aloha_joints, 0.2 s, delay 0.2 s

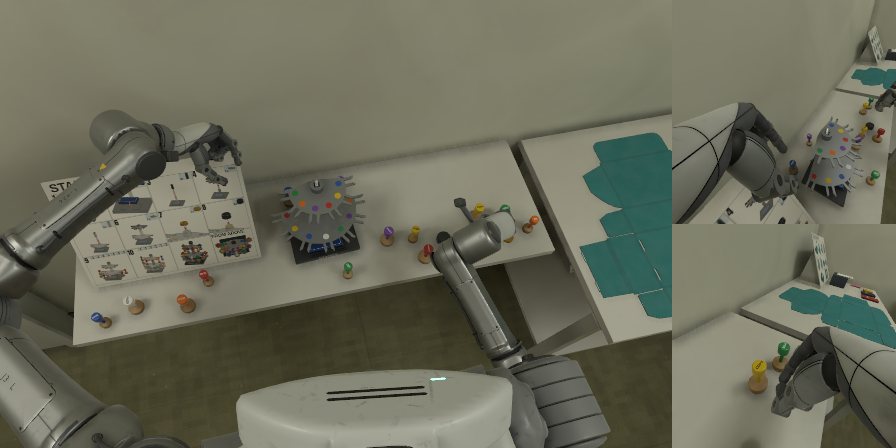R joints -4 21 -8 110 -20 -87 103, 508 -458 66, 40 3 -92, 8 -100 1, 0, tips 18 42 122, 20 59 124, 7 47 80, -11 44 71. L joints 64 57 -57 104 95 -52 23, 650 107 319, -30 -34 -89, -76 64 1, 21, tips 14 -25 134, 16 -77 135, 7 -47 80, -11 -44 71. Torso joints 813. Base. Camera 81 28 1144, 43 -11 -90, -25 -97 0
[1.120, 0.997, -0.994, 1.819, 1.661, -0.908, 0.407, 0.20, 0.014, -0.025, 0.134, 0.016, -0.077, 0.135, 0.007, -0.047, 0.080, -0.011, -0.044, 0.071, -0.063, 0.362, -0.135, 1.928, -0.347, -1.513, 1.797, 0.00, 0.018, 0.042, 0.122, 0.020, 0.059, 0.124, 0.007, 0.047, 0.080, -0.011, 0.044, 0.071, 0.813, 0.000, 0.000, 0.000]

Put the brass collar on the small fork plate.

[1.120, 0.996, -0.994, 1.818, 1.661, -0.908, 0.407, 0.20, 0.014, -0.025, 0.134, 0.016, -0.077, 0.135, 0.007, -0.047, 0.080, -0.011, -0.044, 0.071, -0.015, 0.339, -0.075, 1.853, -0.343, -1.652, 1.811, 0.15, 0.016, 0.027, 0.122, 0.017, 0.075, 0.124, 0.007, 0.047, 0.080, -0.011, 0.044, 0.071, 0.813, 0.000, 0.000, 0.000]
